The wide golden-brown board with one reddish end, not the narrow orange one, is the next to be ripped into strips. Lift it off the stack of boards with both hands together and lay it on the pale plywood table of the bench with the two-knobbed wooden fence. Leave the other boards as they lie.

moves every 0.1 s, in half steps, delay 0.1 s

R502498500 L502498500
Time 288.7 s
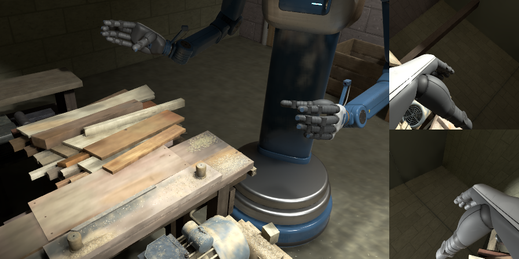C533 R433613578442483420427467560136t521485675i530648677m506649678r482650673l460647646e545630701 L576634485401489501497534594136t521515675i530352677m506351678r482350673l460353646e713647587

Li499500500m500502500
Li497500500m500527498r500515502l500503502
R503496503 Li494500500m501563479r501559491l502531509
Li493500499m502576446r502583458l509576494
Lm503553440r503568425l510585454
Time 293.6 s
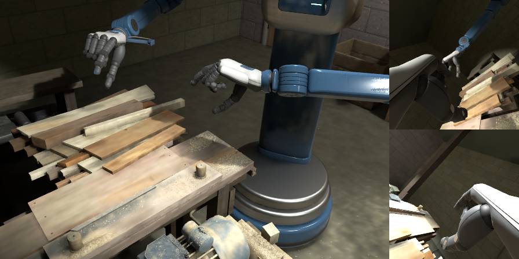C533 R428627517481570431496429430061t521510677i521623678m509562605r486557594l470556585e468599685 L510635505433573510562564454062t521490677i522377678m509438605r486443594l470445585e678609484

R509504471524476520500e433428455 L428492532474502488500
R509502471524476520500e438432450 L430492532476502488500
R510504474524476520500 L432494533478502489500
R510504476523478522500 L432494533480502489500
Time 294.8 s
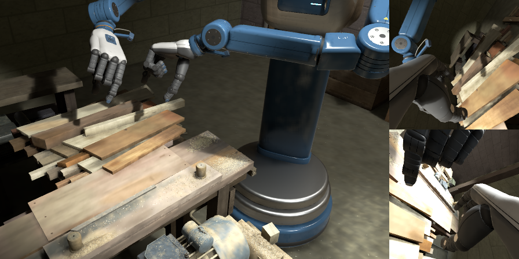C533 R430634501469587461558484420061t521510677i521623678m509562605r486557594l470556585e445582655 L469636519454586476570518431062t521490677i522377678m509438605r486443594l470445585e622585480

R507502479514482518500 L457496523487500493500
R506502485511486515500 L469494517489502493500
R507500489507490512500 L478496515491502496500
R506498493504494507500 L487494509494500499500
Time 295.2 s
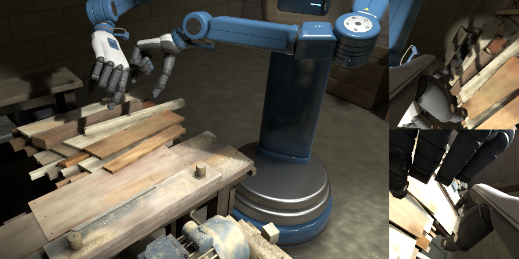C533 R430635496463586466569501428061t521510677i521623678m509562605r486557594l470556585e444585645 L460636523460586469571507430062t521490677i522377678m509438605r486443594l470445585e608580485

L497496505
hold
hold
hold
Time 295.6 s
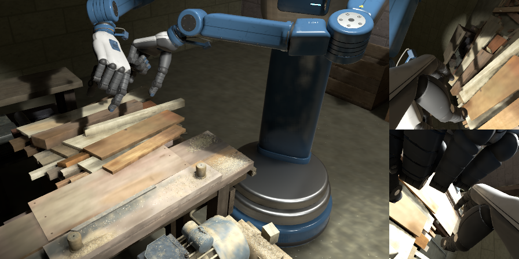C533 R430635495461586466571505430061t521510677i521623678m509562605r486557594l470556585e444586642 L458635524461586466571505430062t521490677i522377678m509438605r486443594l470445585e605579486

hold
R501496502
R503494503 L505496503
hold
hold
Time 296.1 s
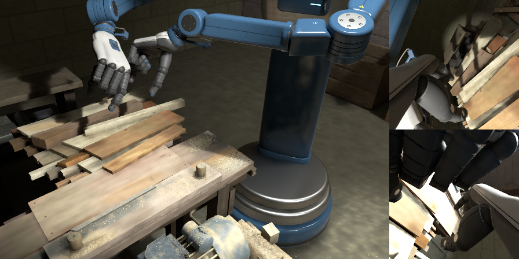C533 R430635496461586466571505429061t521510677i521623678m509562605r486557594l470556585e444586643 L458635524461586466571505430062t521490677i522377678m509438605r486443594l470445585e605579486

hold
R503498503
R503506503e502514492 L501506502e493504504
R504518501e502528492 L503520503e493518504
R502534500e502542492 L504534501e493536504
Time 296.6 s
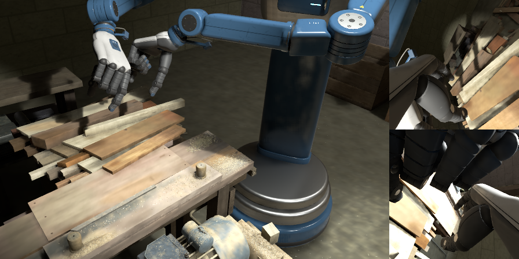C533 R430636496461586466571505429061t521510677i521623678m509562605r486557594l470556585e444586643 L458636524461586466571505430062t521490677i522377678m509438605r486443594l470445585e605579486

R502546500e502552492 L502546500e495548505
R502554500e504556493 L502552500e494552507
R504546501e502552492 L503544503e495546505
R503540503e501548494 L503540503500500500500e495544505
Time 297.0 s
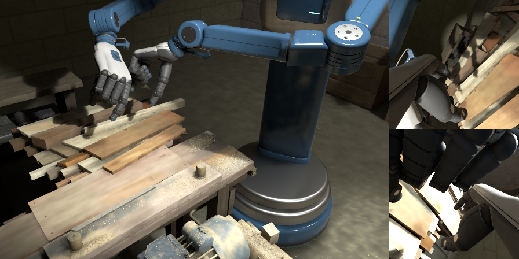C533 R430645496461586466571505429061t521510677i521623678m509562605r486557594l470556585e444595643 L458646524461586466571505430062t521490677i522377678m509438605r486443594l470445585e605588486

R503536503e501548494 L504538501e493542504
R501538502e502548492 L504538501e495544505
R502538500e502548492 L502538500e495542505
R502538500e502546492 L502540500e495542505
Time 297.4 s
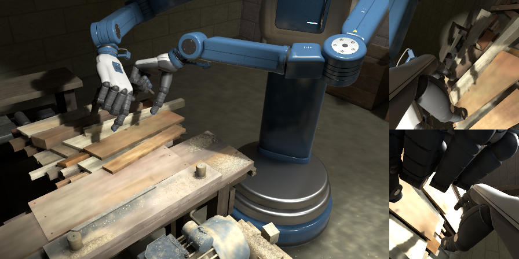C533 R431654496461586466571505429061t521510677i521623678m509562605r486557594l470556585e444604643 L458654524461586466571505430062t521490677i522377678m509438605r486443594l470445585e605597486

R504536501e502546492 L501536502e493540502
R502532500e500546492 L503534503e495540503
R504528501e500544492 L503528503e494536501
R501516502e499532494 L504516501e494524501
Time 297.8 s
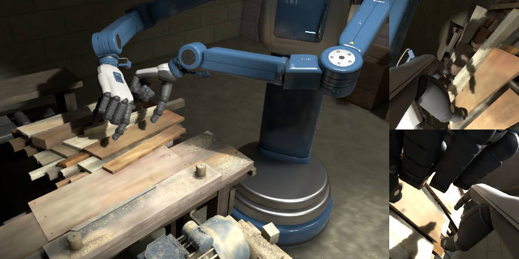C533 R431663496461586466571505429061t521510677i521623678m509562605r486557594l470556585e444612643 L458663524461586467571505430062t521490677i522377678m509438605r486443594l470445585e605605486

L502502500
hold
R504496501
hold
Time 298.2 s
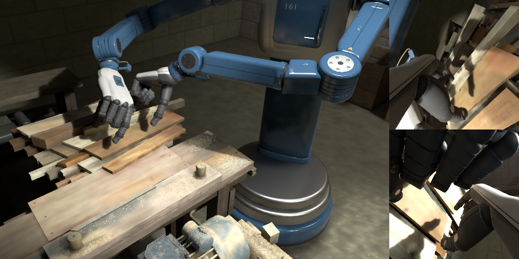C533 R430665496461586466571505429061t521510677i521623678m509562605r486557594l470556585e444615643 L458665524461586466571505430062t521490677i522377678m509438605r486443594l470445585e605608486

hold
R498516501 L497516503t501501500i500499500
R493532502 L494534507
R493542504 L494544509t500501500
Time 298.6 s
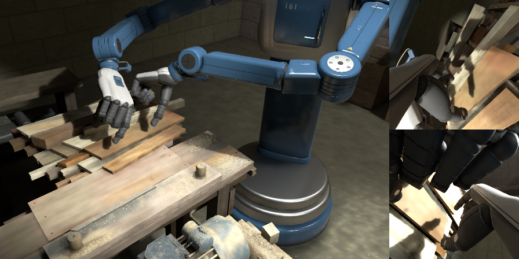C533 R430666496461586466571505429061t521510677i521623678m509562605r486557594l470556585e444616643 L458666524461586466571505430062t521491677i522377678m509438605r486443594l470445585e605609487

R495540503 L494540507
R500536502 L499534504
R501532502 L502530500
R504524501 L504526501
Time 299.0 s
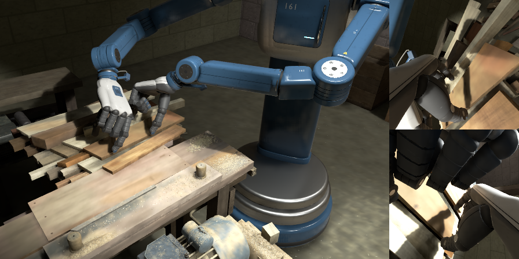C533 R429675496461586466571505429061t521510677i521623678m509562605r486557594l470556585e445619643 L456675525461586466571504430063t521491677i522376678m509438605r486443594l470445585e604614490

R504522501 L504524501e499524514
R502516500 L504518501e500528516
R501512502 L504514501e500530516
R501508502 Lt502500500e499520512
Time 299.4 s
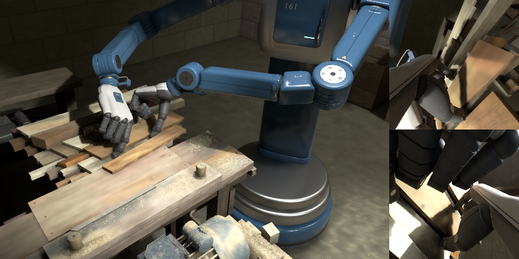C533 R429680496461586466571505430062t521509677i521623678m509562605r486557594l470556585e446621643 L456680525461586467571505430063t520492677i521376678m509438605r486443594l470445585e604618492

Rt501500500 L502510499t503500500
Rt502501500 Lt504500500
Ri501500500
Rt503501500i502501500 L502508499t505499500
R500502502 L502504499
R500498502t502502500i501498500 L502500499t504497500i501501500
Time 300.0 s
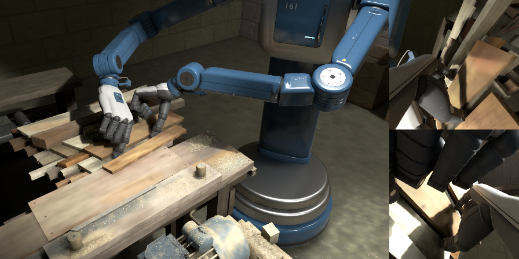C533 R429680496461585466571504429063t520508677i521623678m509562605r486557594l470556585e447621643 L456680526461585466571505430064t519492676i521376678m509438605r486443594l470445585e605621493

R502498500t501505500i500494500 L502498499t503494501i501505500
Rt501508500i500491500 L504500499t501491501i500508500
R504498501t500511500i500494500 L504500499t501489500i500511500
R504498501t501505500i500494500 Lt501495500i500503500m500500499r500500499l500500499
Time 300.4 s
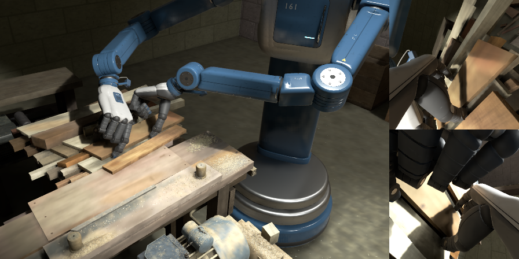C533 R429680496461586466571505430057t520511676i521619678m509562605r486557594l470556585e446621643 L456680525461586466571504429058t520488677i521379678m509438605r486443594l470445585e605620493

Rt501501500i500498500 Lt502490500i501508500m500500496r500499496l500499497
Rt502507500i501491500m500500498r500500498l501500498 Lt502482499i502516499m500501495r500500496l501500496
Rt502516499i502484499m500500495r500500496l501500496 Lt502480499i502518499m500500495r500500496l501499496
Rt502522498i502480498r500500496 Lt502478498i502521498m500500495r500500496l501499496
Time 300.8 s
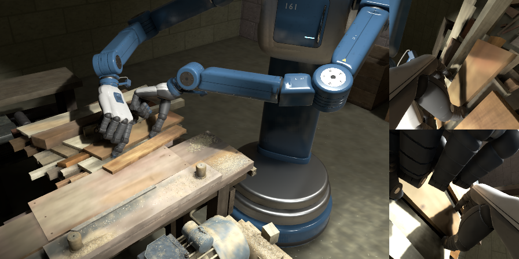C533 R429680496461586466571505430054t520514676i521616678m509562605r486557593l470556585e446621642 L457680525461586466571505430054t520485677i521382678m509438602r486442590l470444582e605620492

Rm500500495r500500496l501501496 Lt502478498m500500496r500500496l501499496
Rt502523498i502479498m500500496r500500496l501501496 Lm500500496r500499496l500499497
Rm500500496r500500496 L504500501m500500496r499499496l500499497
R502494500t503522498m501500496r500501496l500501497 L504496499m501500496r499499496l500499497
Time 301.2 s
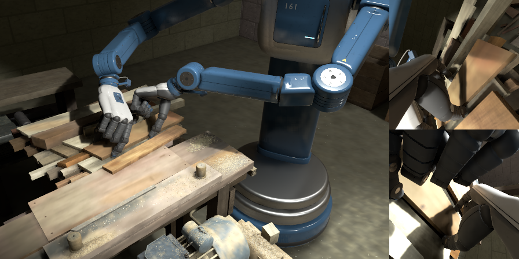C533 R429680496461586466571505430052t520515676i521615678m509562598r486557588l470557579e446621643 L457680525461586466571505430053t520485677i521383678m509438596r486443585l470443577e605620492

R502488500m501500496r499501496l500501497 L504490499m501500496r499499496l500499497
R502476500m500500496r499501496l500501497 L504478499
R502464500m500500496r499501497l500501497 L504464499m500499497r500498498l500499498
R502452499 L505452497
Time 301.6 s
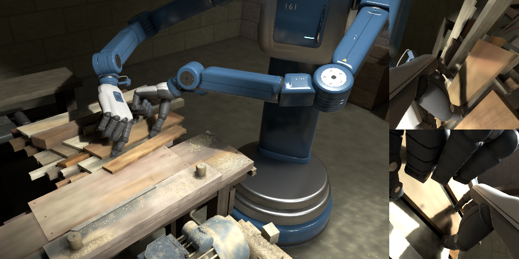C533 R429678496461586466571505429052t521515676i521615678m509562593r486558583l470558575e446620643 L457678525461586467571505429053t521484677i522383678m510438591r486441581l469441574e605620492

R504448491t501522498m500502498r500502498l500501498 L504446493m500498499r500498499e495470488
R503448472 L502446474500500500500e496464485
R503454453500502498500 L503450453e500466482
R502464433499502498500m500500499r499502499 L504462431500502500500e507470481
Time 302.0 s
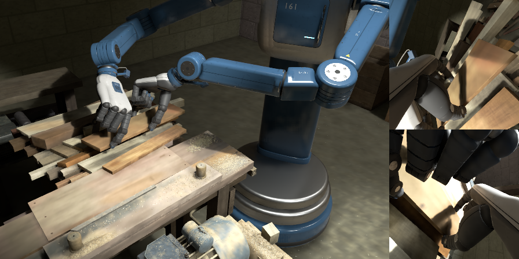C533 R429669493461586466571505430053t521515676i521615678m509564590r486559580l469559573e445618640 L457669522461586466570505429054t521484677i522383678m510436589r486440580l469441572e605614489

R503474420498502500500 L506474417500502498500e507468481
R503484410496504499500 L506484407499504498500e506450477
R502490406496504499500 L507490403e503456480
R503494404496504499500 L506492399498504500500e502478490
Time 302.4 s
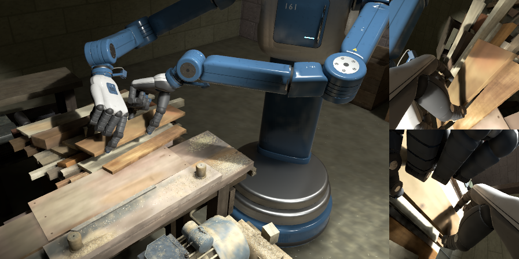C533 R429664477462586467570503428053t521515676i521615678m509564589r485561579l469559572e446624623 L457664506461586467569503428054t521484677i522383678m510436589r486439580l469441572e608606484

R503496404496504501500 L508500399498504500500e498498500
R503502404496504501500 L510504401498504500500e494492501
R502504406494504499500 L507504405498502500500e485484503
R503508412 L507506411498502500500e482492508
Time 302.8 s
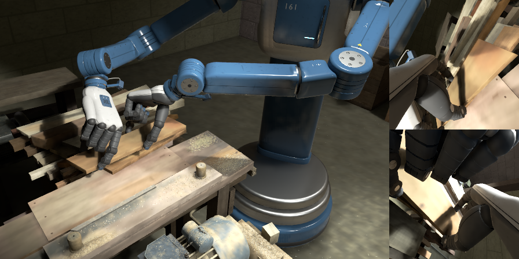C533 R429664457462586467568501426052t521515676i521615678m509564589r485561579l469559572e451627602 L458664484461586467567502426054t521484677i522383678m510436589r486439580l469441572e609602481

R503510420496502501500 L505508419
R505512429 L506512432498500500500
R504514439 L506516442e473496516
R503516453 L505516456e471496516
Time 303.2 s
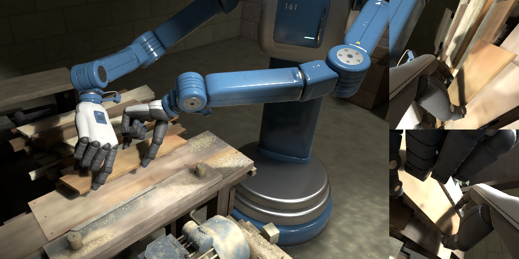C533 R429667439463587467566500425052t521515676i521615678m509564589r485561579l469559572e457626584 L459667466461586467566500425054t520484677i522383678m510436589r486439580l469441572e607601483

R503518464 L504516466e473504518
R503518478 L505520481e477514519
R502518490 L504518491
R500510498498502501500 L504508501
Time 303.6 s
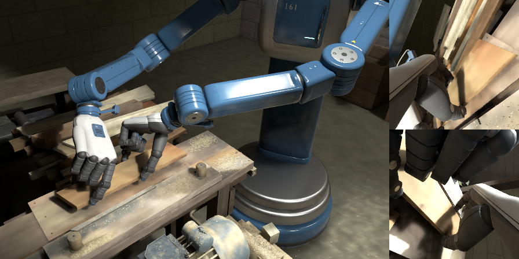C533 R429671431462586466566500425052t521515676i521615678m509564589r485561579l469559572e461626576 L459672457462586466566500425054t521484677i522383678m510436589r486439580l469441572e604601484

R502500500
hold
hold
R502504500 L505504503
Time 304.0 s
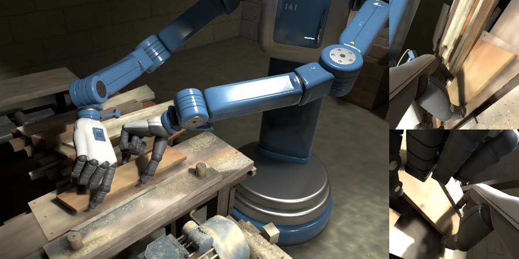C533 R429673430461586466566500425053t521515676i522615678m509564589r485561579l469559572e462627576 L459673457462586466566500425054t520484677i522383678m510436589r486439580l469441572e603602485

R504512499 L506512501
R504520499 L506518501
R504520499 L506518501
R502516500 L505516503
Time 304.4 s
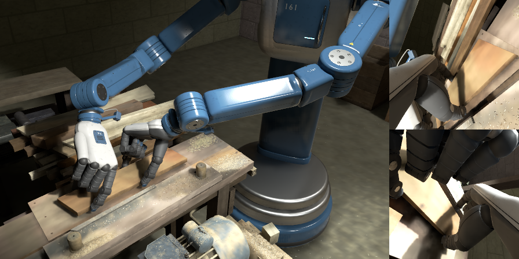C533 R430676430462586466566500425052t521515676i521615678m509564589r485561579l469559572e463628575 L459676456462586466566500425054t520484677i522383678m510436589r486439580l469441572e603603486

R502510500t500522498i502478497 L505510503
R502504500 L503504503
R502502500 L505502503
hold
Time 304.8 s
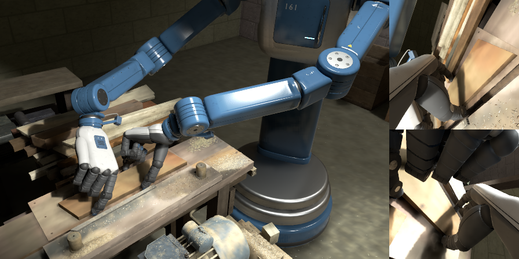C533 R430679430461586466566500425053t521515676i522615678m509564589r485561579l469559572e464629575 L459679456461586466566500425054t520484677i521383678m510436589r486439580l469441572e602605487

hold
Rt500517499i501484499 Lt502484499i501516499
R500498502t500506500i500495500 L504500501t501495500i501505500
Rt500499500i500501500 Lt500501500i500499500
R500496502 L504496501
R502488500t500499500 L504488501i500499500
R502478500t500499500i501500500 L504478501t500501500
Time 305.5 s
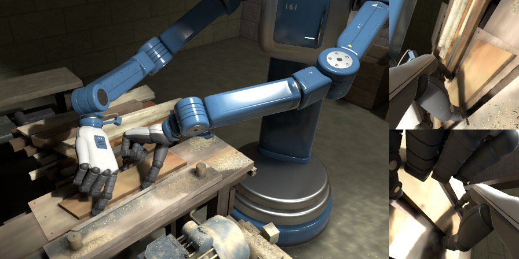C533 R430679430461586466566499425055t520513676i522617678m509564589r485561579l469559572e464629575 L459679457461586466566500425057t519486677i520381678m510436589r486439580l469441572e602605487

R503458503t500497500i500502500 L505460503t500503500i500497500
R505442505t500498500i500503500m500500501r500500501l500500501 L507444504i500498500
R506428510t500496500i499506500m500499507r500499502l500499502 L511428505t501505500i500495500m500502507r500500504l501503504
R510422517t501494500i500508500m500497510r500497508l501497507 L519418507t502507500i501493500m499501508r500502505l501504505
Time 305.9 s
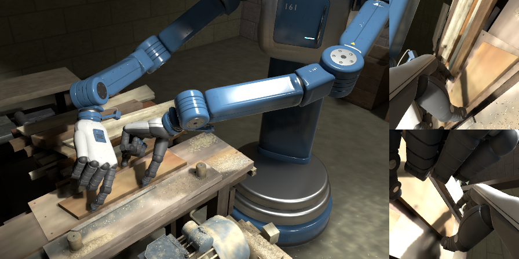C533 R429672430461586466566499425058t521511676i522619678m509564589r485561580l469559572e462627576 L460673457461586466566500425060t519489677i521379678m510436589r486439580l469441572e604602484

R519418533t501492500i500509500m500498511r501498505l500498504 L536416511t502508500i501492500m499500508r500503510l500501506
R527422550m500500508r501496506l501498507 L553422519m499500508r500501506l501501504
R531438559m500501506r500497505l501499506 L563438519m500501507r500500505
R529456559 L561452519m500501505r500500503l501500502
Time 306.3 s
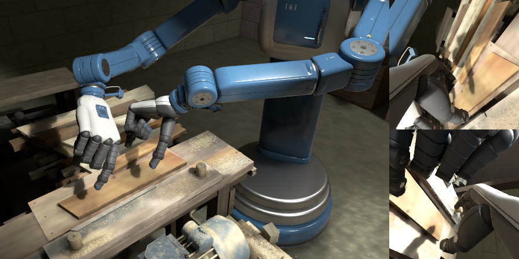C533 R433656436461585465566499425070t521504676i522629678m509561602r486557587l469556579e457624582 L466657459461585465566500425071t521497677i521370678m509437600r486442589l469444579e614593476

R523472549r500500503 L552470517r500500503l500500502
R518482537r500501502l501500501 L540482514m500500501r500500503l500500502
R511492521r500501502l501500501 L525492508m500500501r500501502l500500503
Rt500501500r500501502
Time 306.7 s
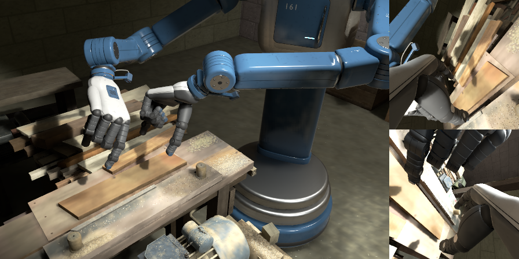C533 R437649446461585465566499425071t521503676i522629678m509562605r486556592l469556584e453624592 L476650462461585465566500425072t521498677i521370678m509438605r486442592l469444582e626588469

Ll501500502
Rr500501501
hold
hold
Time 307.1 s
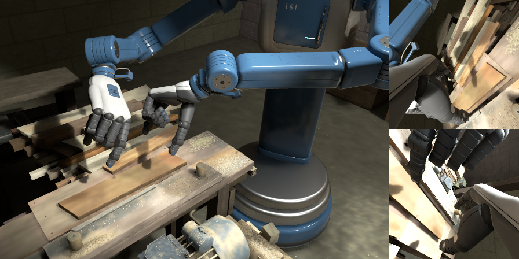C533 R438649447461586466566499425071t521503676i522629678m509562605r486557594l470556585e453624592 L477650463461586466566500425072t521498677i521370678m509438605r486443594l470444584e627588469

hold
hold
hold
hold
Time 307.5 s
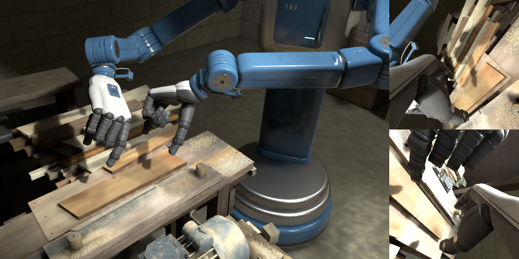C533 R438649447461586466566499425071t521503676i522629678m509562605r486557594l470556585e453624592 L478649463462586466566500425072t521498677i521370678m509438605r486443594l470444584e627588469

hold
hold
hold
hold
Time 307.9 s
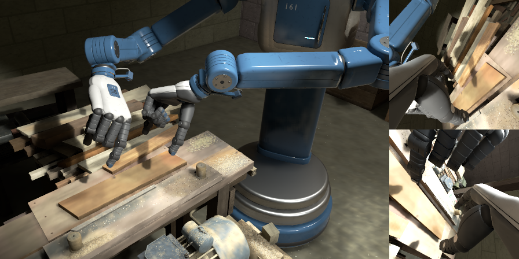C533 R438649447462586466566499425071t521503676i522629678m509562605r486557594l470556585e453624592 L477650463462586466566500425072t521498677i521370678m509438605r486443594l470444584e627588469

done
